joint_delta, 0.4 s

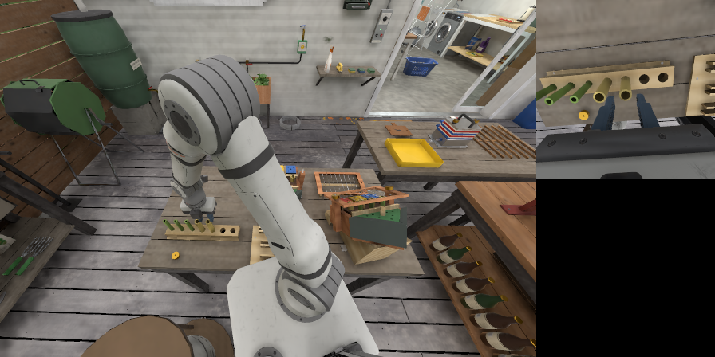R joints -38 26 125 0 29 57, 393 263 146, 0 0 -100, -32 -95 0, 33. Torso joints 562. Base. Head -17 50. Camera -3 127 789, 62 -19 -76, -29 -96 0

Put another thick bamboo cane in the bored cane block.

R502508500500493498500
